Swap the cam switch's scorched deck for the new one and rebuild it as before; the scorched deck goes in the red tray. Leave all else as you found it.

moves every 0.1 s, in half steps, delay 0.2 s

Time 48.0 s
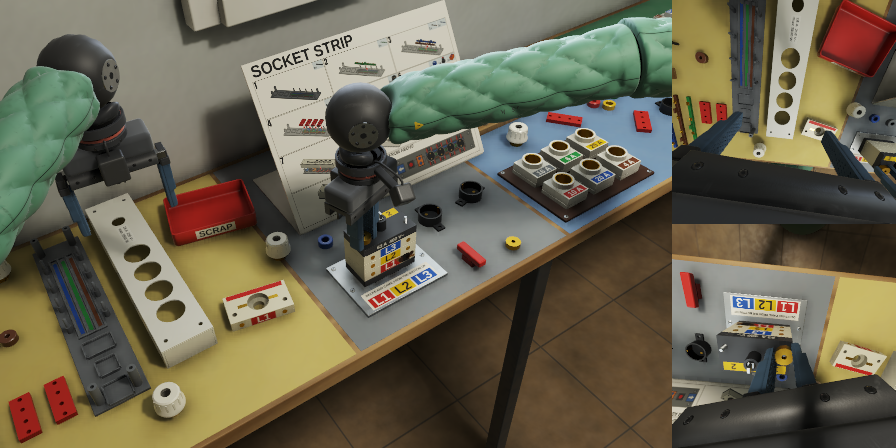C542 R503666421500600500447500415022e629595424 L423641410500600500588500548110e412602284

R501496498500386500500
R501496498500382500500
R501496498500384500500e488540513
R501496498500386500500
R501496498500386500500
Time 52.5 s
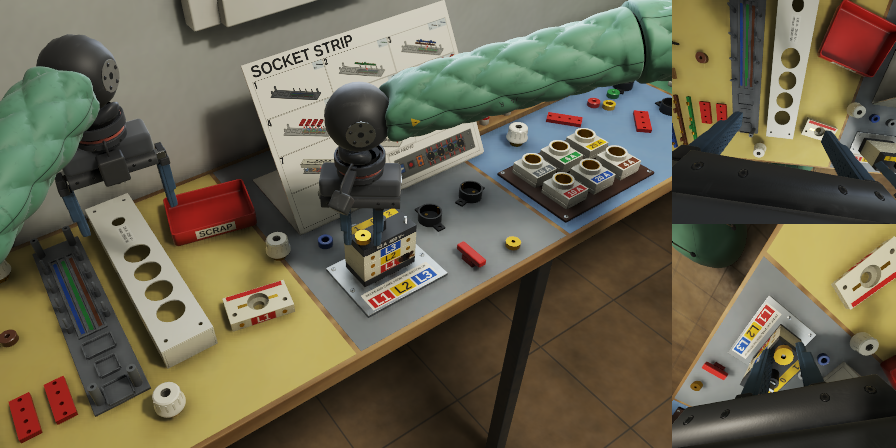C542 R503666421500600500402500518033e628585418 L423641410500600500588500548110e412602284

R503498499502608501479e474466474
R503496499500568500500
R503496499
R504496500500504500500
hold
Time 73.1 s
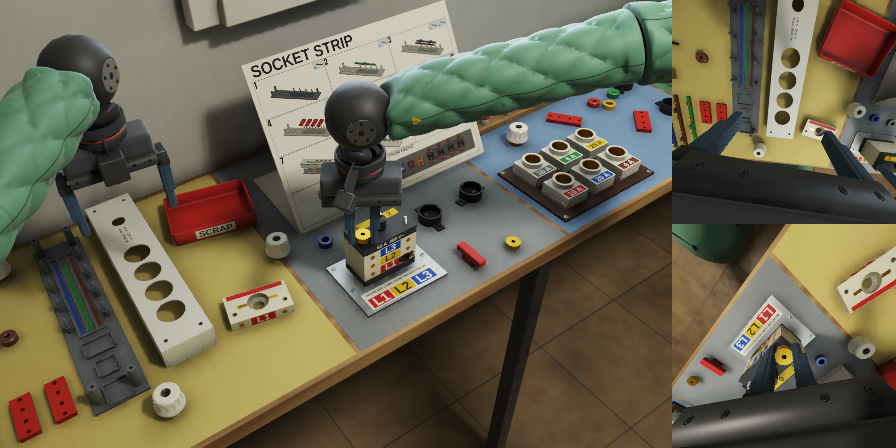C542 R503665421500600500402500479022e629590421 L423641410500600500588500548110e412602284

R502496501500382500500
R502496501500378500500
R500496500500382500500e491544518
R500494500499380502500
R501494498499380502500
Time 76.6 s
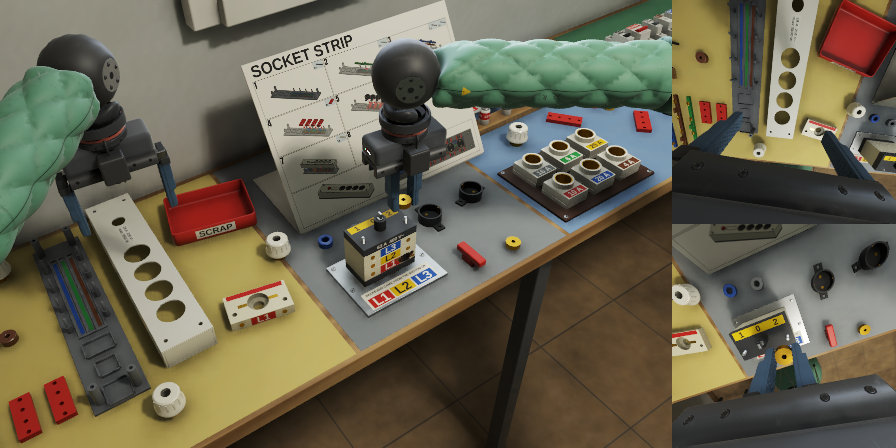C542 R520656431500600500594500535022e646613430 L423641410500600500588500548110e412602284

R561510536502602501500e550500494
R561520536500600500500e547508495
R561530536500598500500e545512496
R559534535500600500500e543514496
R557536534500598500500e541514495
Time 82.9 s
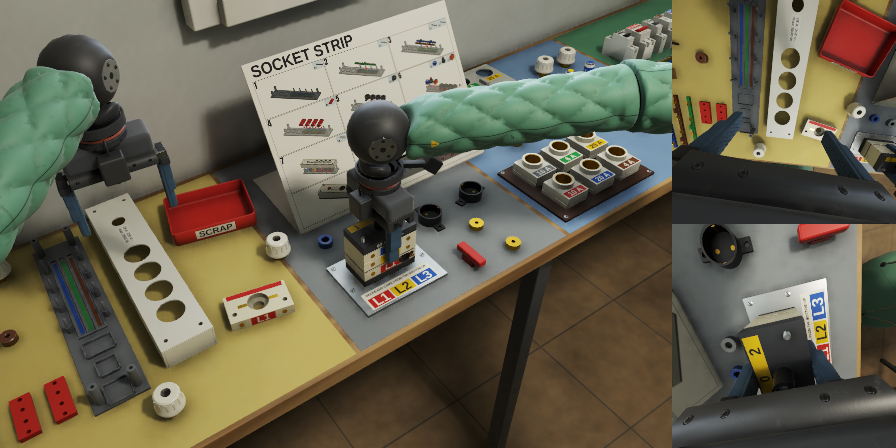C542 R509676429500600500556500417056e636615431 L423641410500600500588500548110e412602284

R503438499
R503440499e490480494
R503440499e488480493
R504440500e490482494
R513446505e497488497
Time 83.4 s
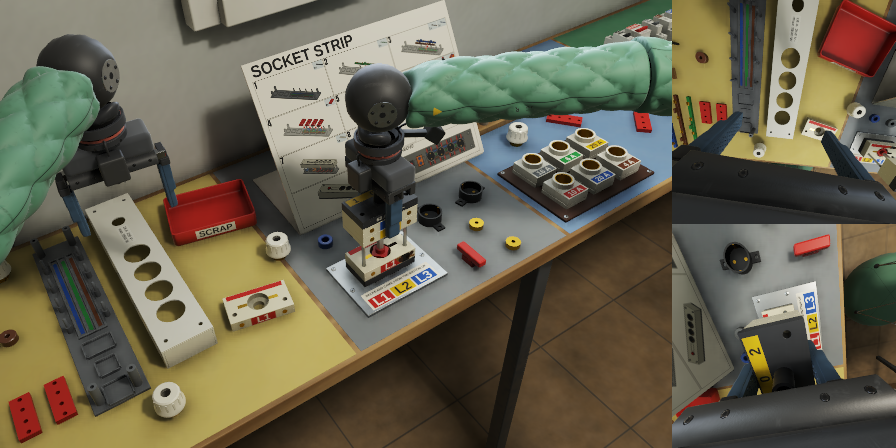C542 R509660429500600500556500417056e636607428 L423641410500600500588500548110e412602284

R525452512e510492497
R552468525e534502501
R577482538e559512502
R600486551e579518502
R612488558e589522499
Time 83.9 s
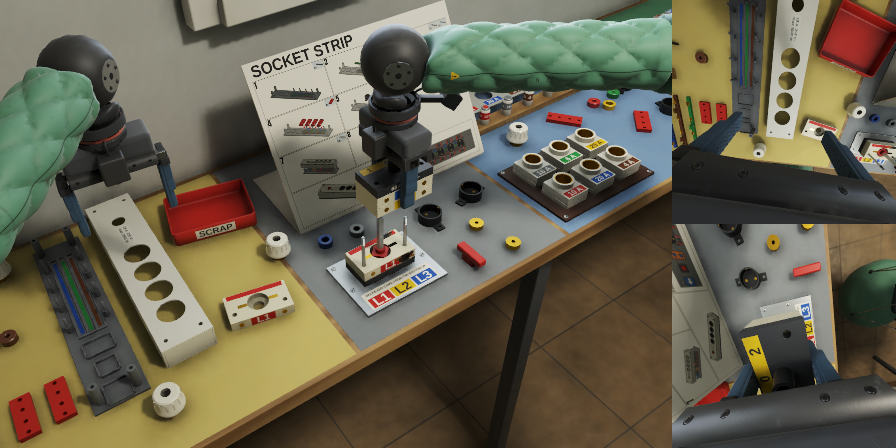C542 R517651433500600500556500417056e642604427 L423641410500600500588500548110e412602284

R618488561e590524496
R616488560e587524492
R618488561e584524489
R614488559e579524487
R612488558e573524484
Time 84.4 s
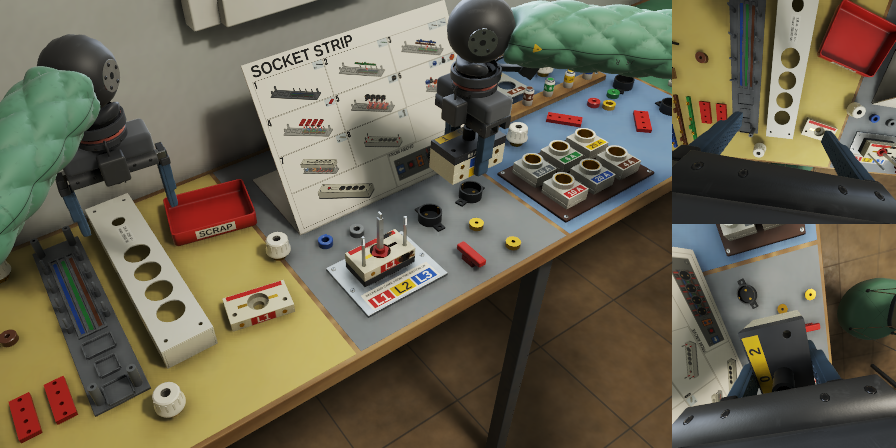C542 R546649448500600500556500417056e668608425 L423641410500600500588500548110e412602284

R607490556e567524484
R589494547e551518486
R564502533
R536512517
R515518506
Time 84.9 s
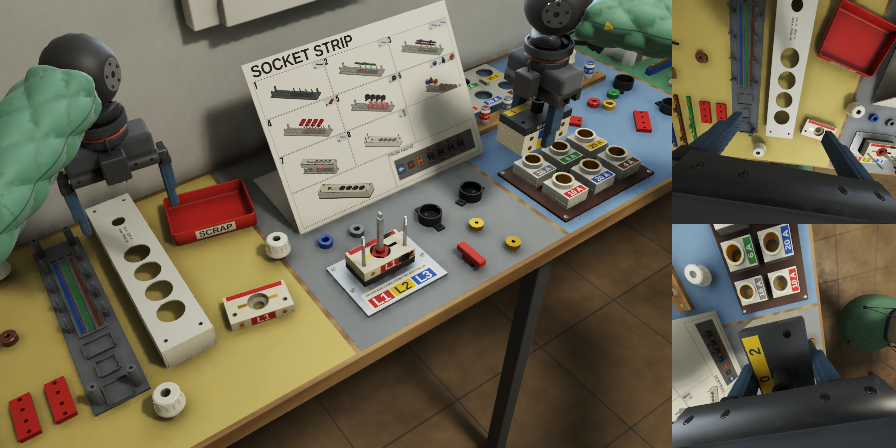C542 R573648463500600500556500417056e690613420 L423640410500600500588500548110e412602284

R503510499
R501500498
hold
hold
hold
R499496497
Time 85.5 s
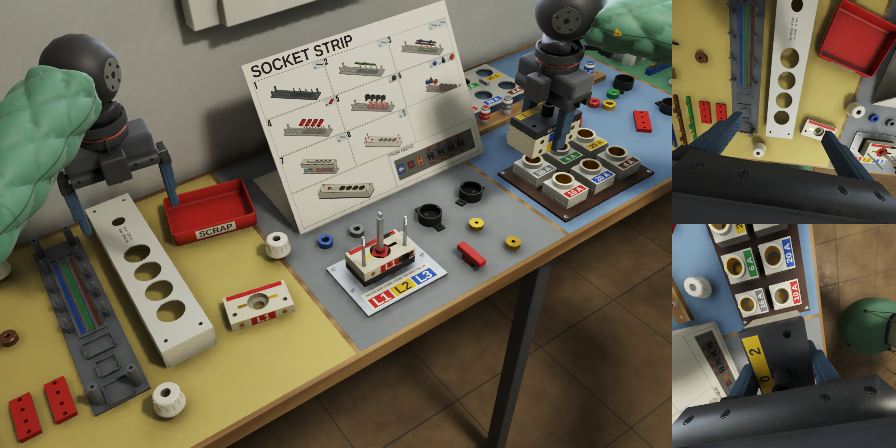C542 R577651464500600500556500417056e694616419 L423641410500600500588500548110e412602284

R497496497
hold
hold
R500496496
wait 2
L511498500500504500464
L524502503500510500500
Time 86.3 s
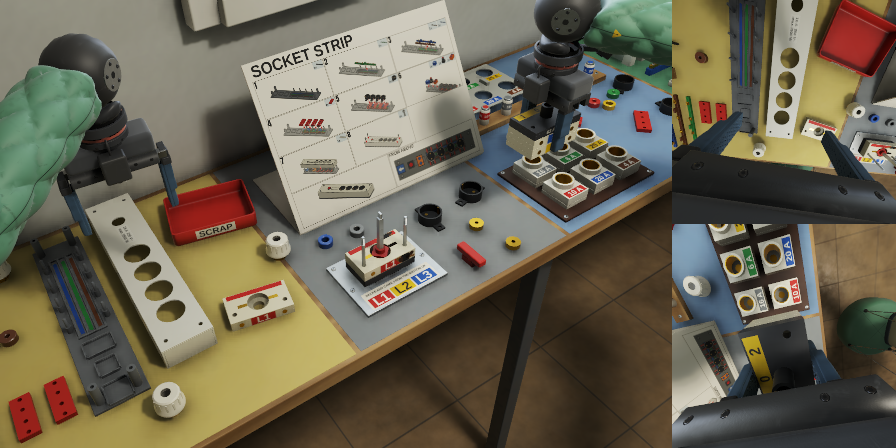C542 R576652464500600500556500417056e693616419 L423641410500600500588500548110e412602284

L546506510500520500500
L566508514500530500500e512506539
L591512520500542500500e517504548
L609514525500550500500e522506558
L616518528501552498500e524510564
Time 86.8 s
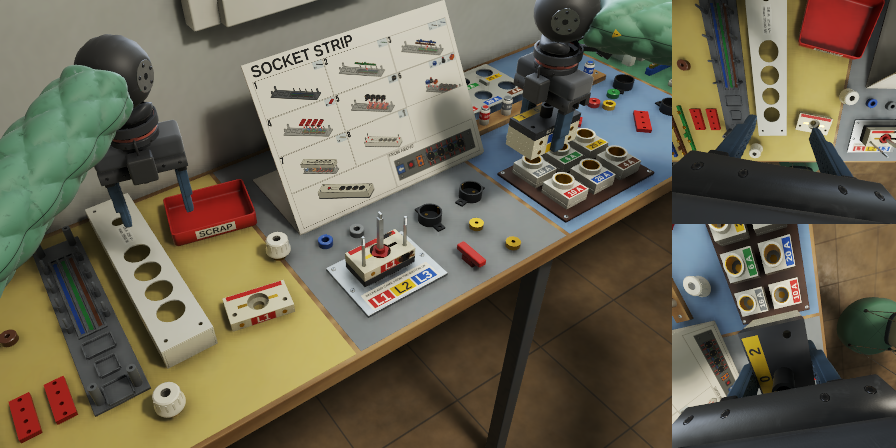C542 R576652464500600500556500417056e693616419 L434643413500600500595500531074e413603287

L618518528501552498500e528510570
R499494497 L616518528500554500500e532510571
L618518528500554500500e535512574
L618518528501554498500e536516575
L614518527501552498500e539516574
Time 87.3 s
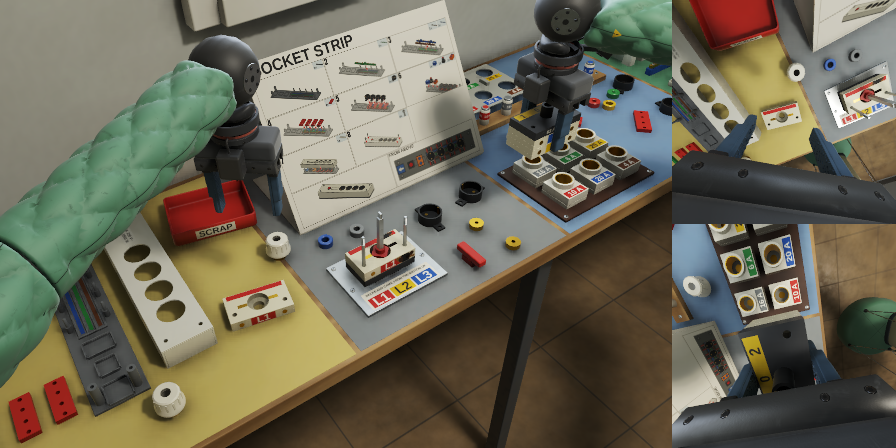C542 R576652464500600500556500417056e693616419 L465648421499600500599500483074e419603301

L614520527500552500500e546516579
L614516527502552501500e549516580
L617518526501554498500e552520579
L609518525501550498500e553522577
L592516522501542498500e548520567
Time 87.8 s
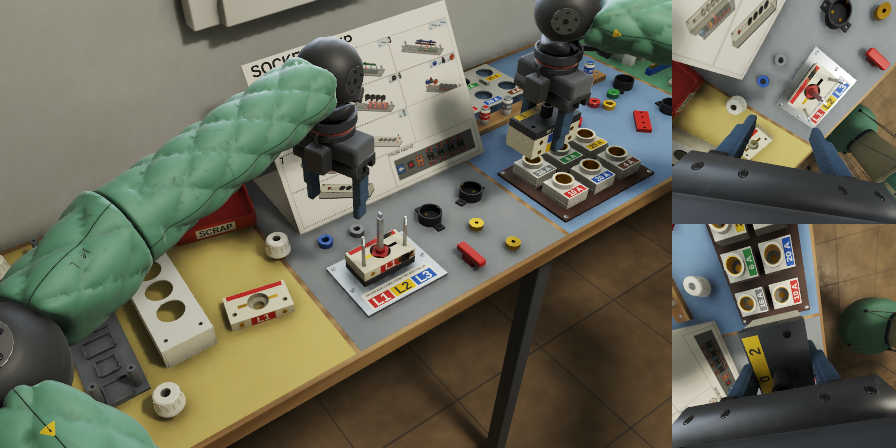C542 R576652464500600500556500417056e693615419 L497654429499600500579500439074e430604318

L571518516500532500500
L543534506500520500500
L523548503501510498500
L504558500503504499500
L501566498e500538515
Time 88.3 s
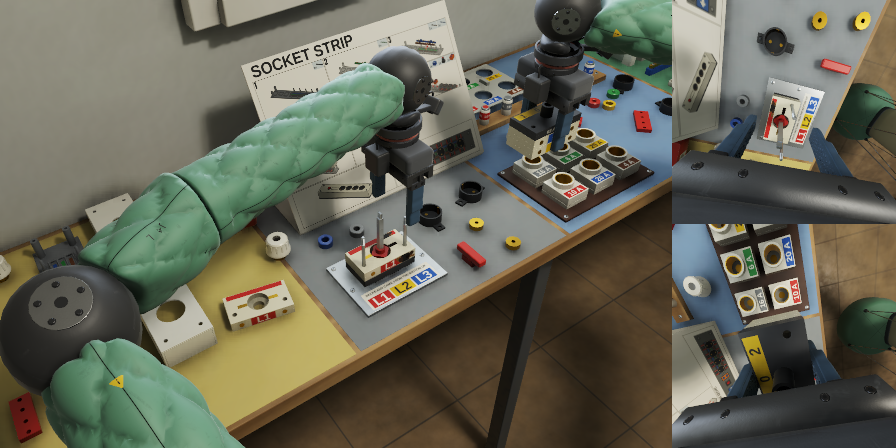C542 R577652464500600500556500417056e693615419 L516661433500600500557500418074e440608332

L500568496500500500500e502536516
L502564496
L499550497
L499532497500500500460
L499512497500500500460
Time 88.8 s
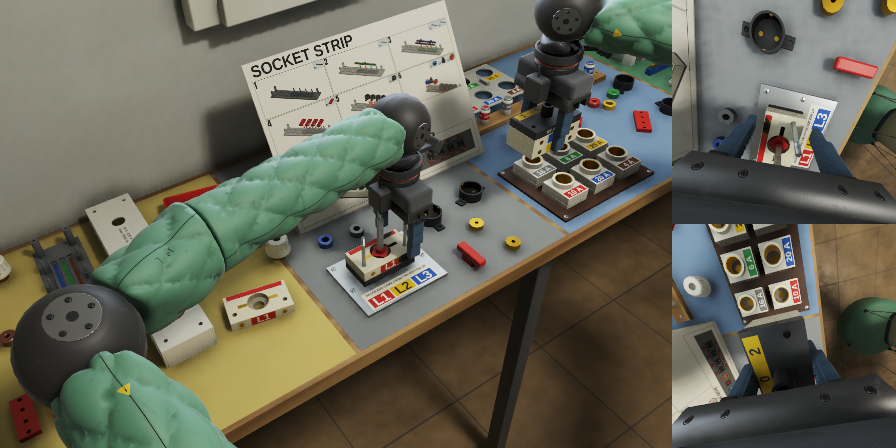C542 R577652464500600500556500417056e693615419 L517679434500600500556500417074e438616334

L502500496502500501460
L499496497502500501490
L499496497500500500490
L499496497500500500490
hold
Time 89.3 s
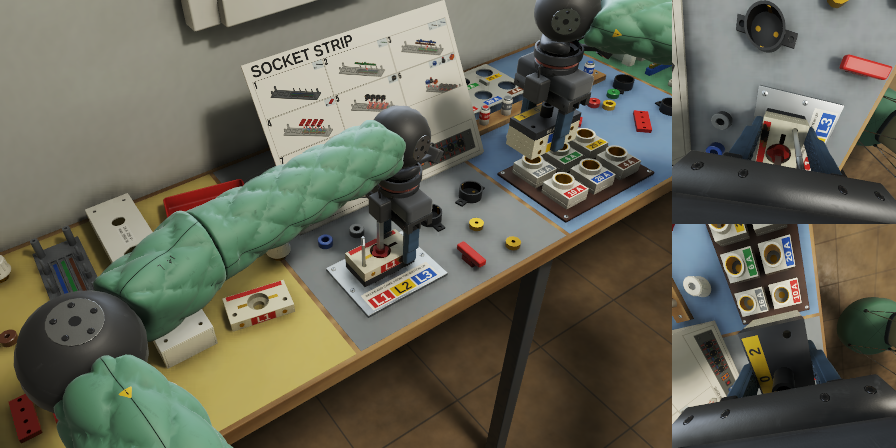C542 R576652464500600500556500417056e693615419 L516682434500600500556500417056e438618334

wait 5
L500494496
L498492495
hold
hold
L499484497
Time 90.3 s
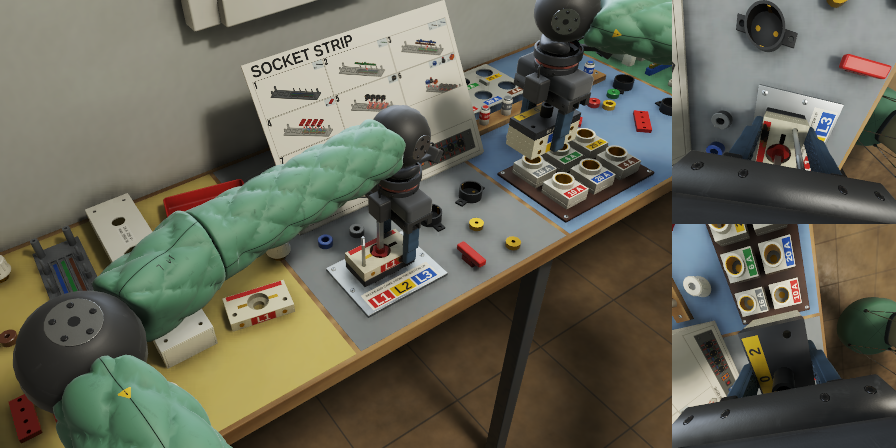C542 R576652464500600500556500417056e693615419 L516682433500600500556500417056e438618334

L499470497
L500452496e512484507
L500440496e510478502
L499434497e511482505
L499432497e513480505
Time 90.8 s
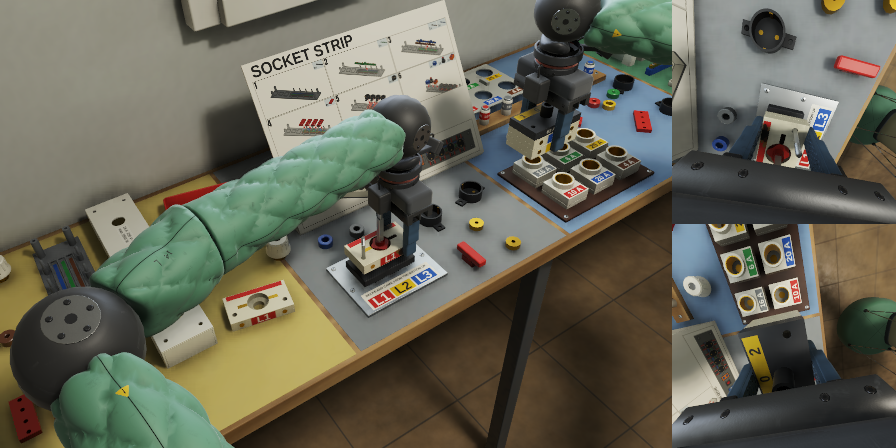C542 R576652464500600500556500417056e693615419 L516676433500600500556500417056e438616333

L499434497e515480506
L499434497e515480506
L495436496e513482505
L488444497e509486504
L467460502500502500500e499498497
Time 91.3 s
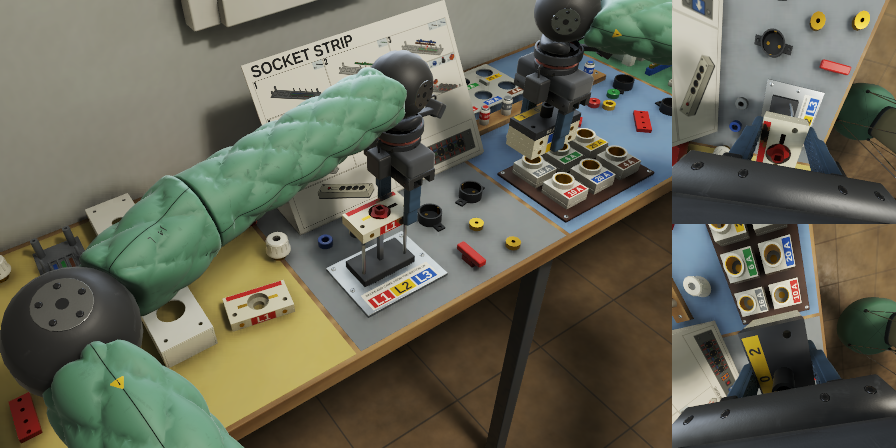C542 R576652464500600500556500417056e693615419 L516658433500600500556500417056e440606331

L444480505500504500500e488512493
L413498506500508500500e477522487
L390506510500508500500e471526480
L380508510500508500500e471528480
L383508511500510500500e474530483
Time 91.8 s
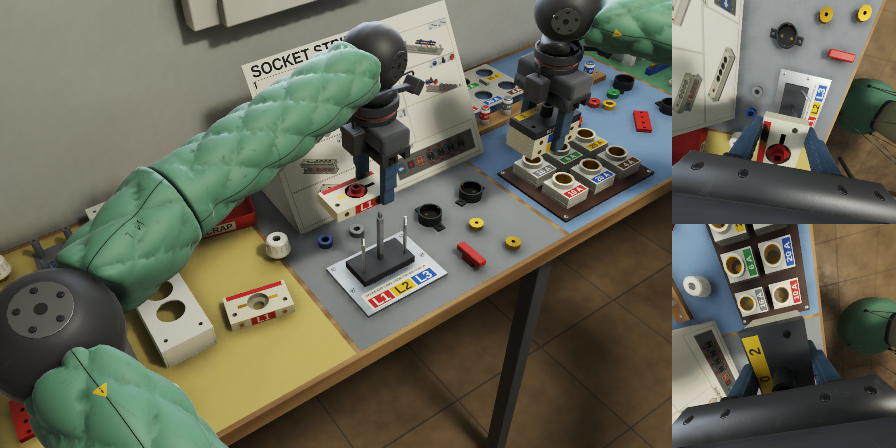C542 R576652464500600500556500417056e693615419 L505652435500600500553500415056e437606328

L395514509502508501500e479530489
L415526507502506501500e484532496
L419536508499506502500e488538502
L419542515499508502500e493536506
L410532530500508500500e503534519
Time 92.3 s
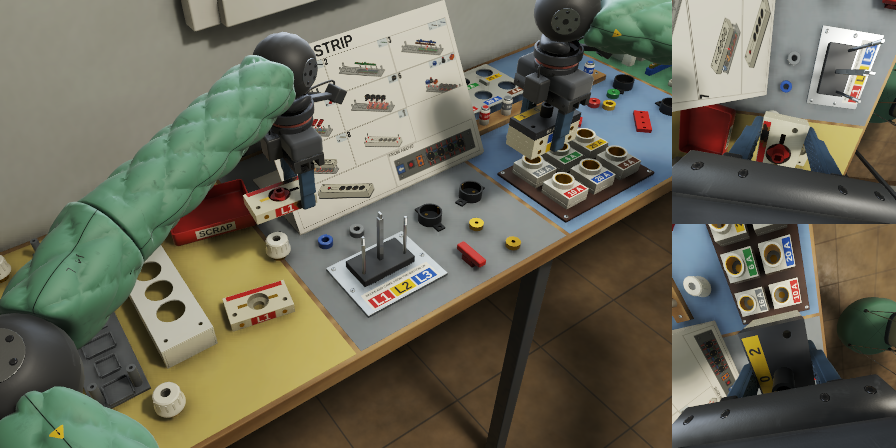C542 R576652464500600500556500417056e693615419 L477657438500600500547500412056e428612320

L401520546502508501500e515530532
L405510563502508501500e533526552
L416504574502508501500e549524570
L435506564501508503500
L453512548501506503500
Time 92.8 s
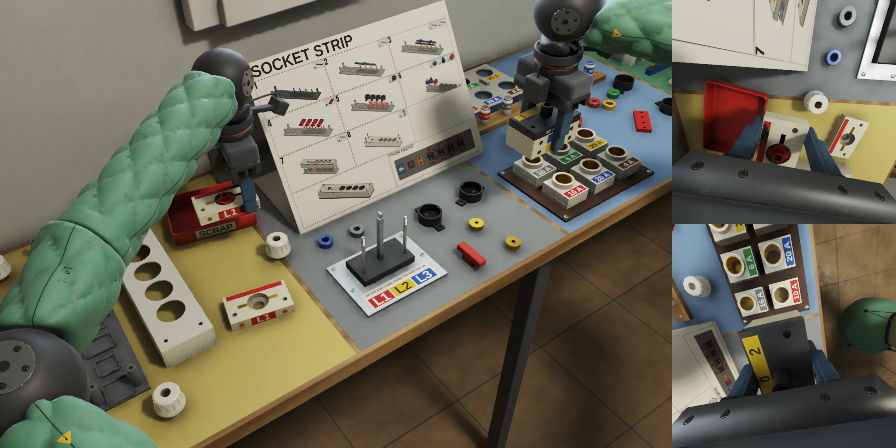C542 R576652464500600500556500417056e693616419 L452665449501600500540500408056e429618323

L472516526
L487520510
hold
L501502498
hold
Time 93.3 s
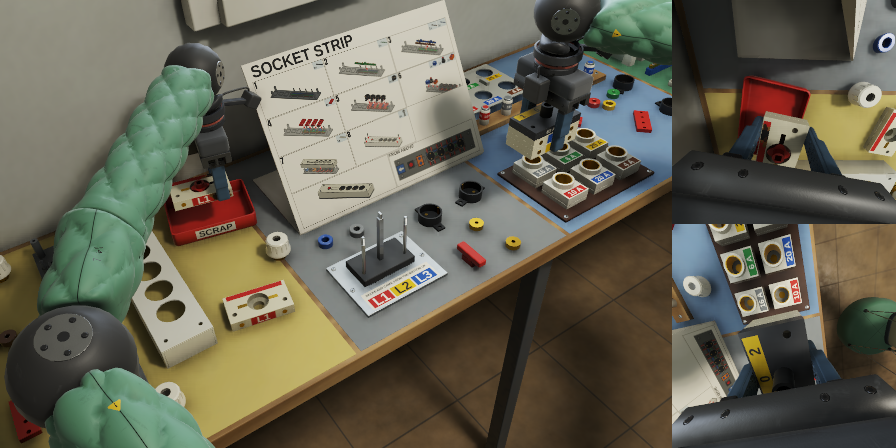C542 R576652464500600500556500417056e693615419 L441670460500600500536500407056e435623332

hold
hold
hold
L499508502
L498522510
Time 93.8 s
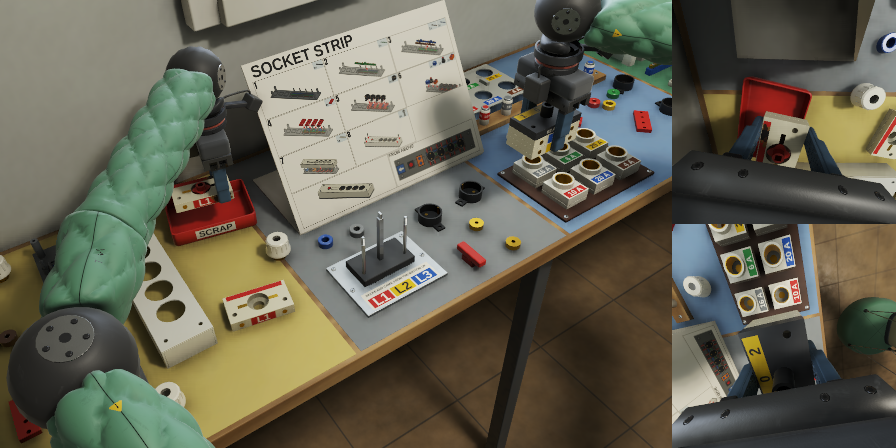C542 R577652464500600500556500417056e693615419 L441670460500600500536500407056e435623333

L498542514500498500500
L497552514e525534534
L498548506500498500500
L498532499
L500522496
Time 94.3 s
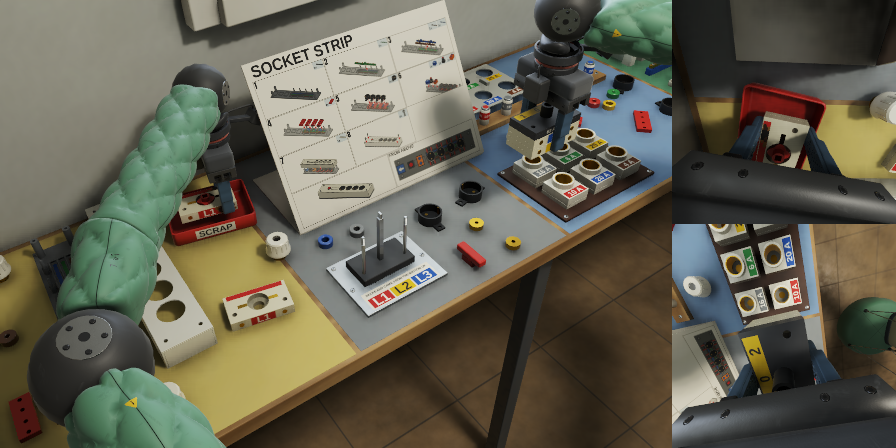C542 R576652464500600500556500417056e693615419 L441680464500600500537500407056e437627336

L500516496
L500508496
L499500497
hold
hold
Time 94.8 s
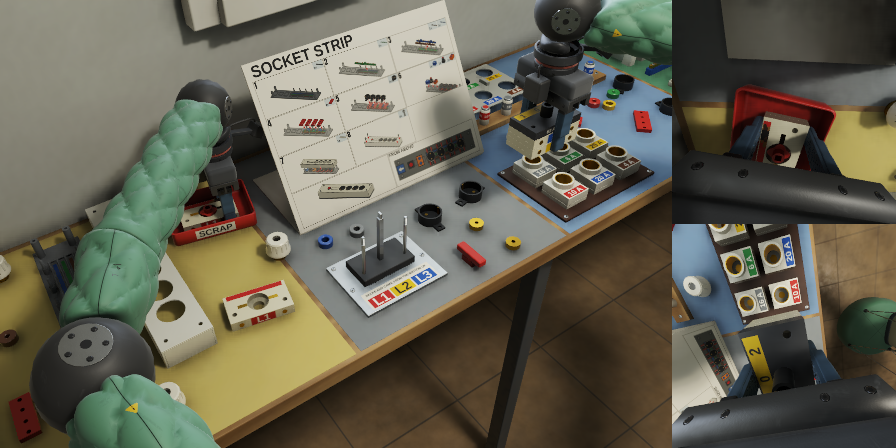C542 R576652464500600500556500417056e693615419 L441686464500600500538500407056e436630336

L502498496500500500510
hold
hold
L499496497
L499494497
L499484497
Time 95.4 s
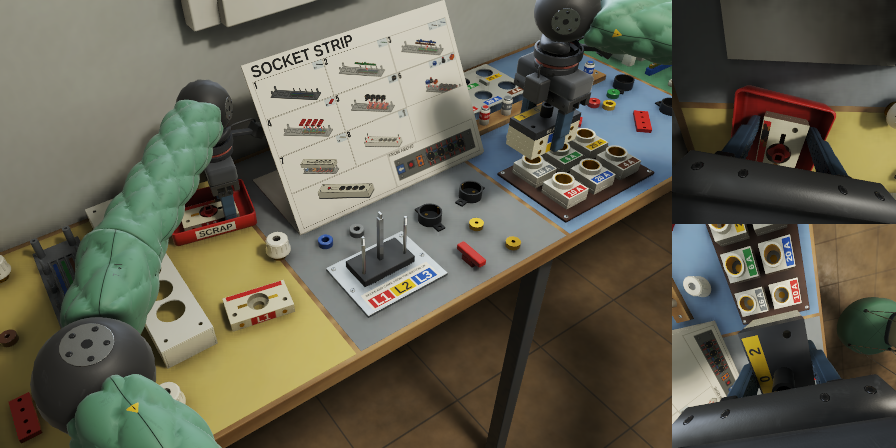C542 R576652464500600500556500417056e693615419 L441686464500600500538500407066e437630336

L500472496
L500450494
L504434491500500500507e520480515
L512434477e508474501
L523446460e492478484
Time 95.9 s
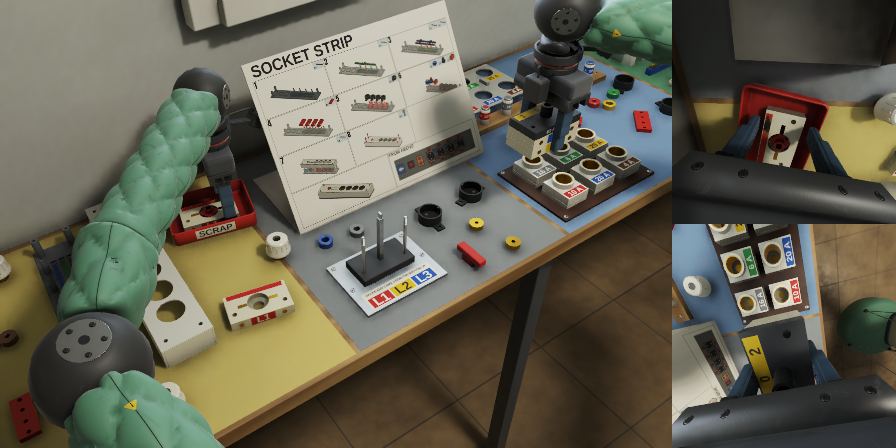C542 R576652464500600500556500417056e693615419 L441677463500600500538500407069e437626335

L535470434e469492464
L550484414e456498448
L555496401e453500440
L558496394e456500439
L560492390e458500438
